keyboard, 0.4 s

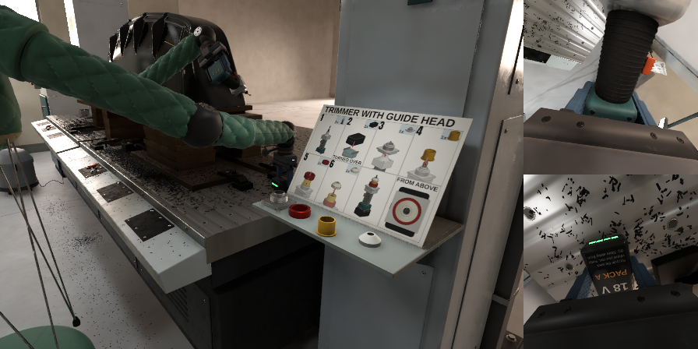R 95 433 1269, 0 100 0, -48 0 88, 64. L -150 11 1247, 36 68 -63, 79 -59 -19, 64. Base. Camera 461, 0 30 95, 100 0 0

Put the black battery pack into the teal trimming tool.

R> r15 x10 L> x10
